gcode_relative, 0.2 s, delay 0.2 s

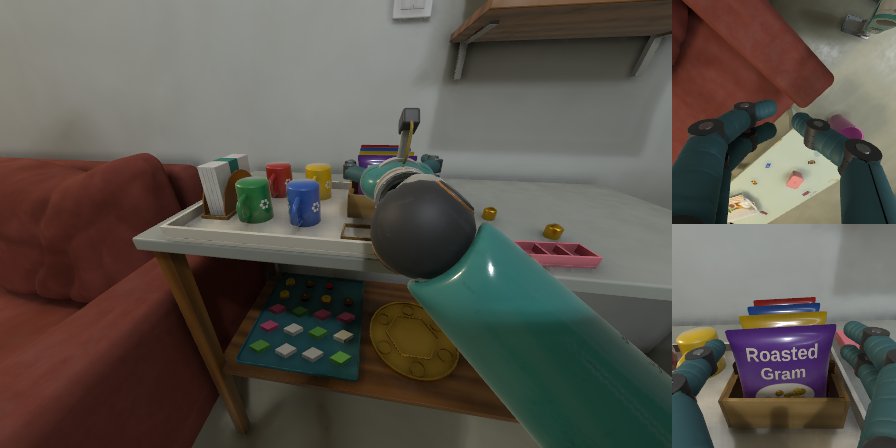R 519 -230 103, 91 -41 -4, -41 -91 1, 106, tips 0 -63 145, 12 60 146, -12 60 146. L 419 401 206, 1 0 -100, -97 -24 -1, 13, tips 0 16 146, 12 -14 147, -12 -14 147. Base. Head -18 28. Camera 187 -28 194, 84 -27 -47, -31 -95 0

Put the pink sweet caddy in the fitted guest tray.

T1 G91 G1 X-4.4 Y1.2 Z11.2 A0.0 B0.0 C0.0 S106.3
T2 G91 G1 X0.0 Y0.0 Z0.0 A0.0 B0.0 C0.0 S12.9
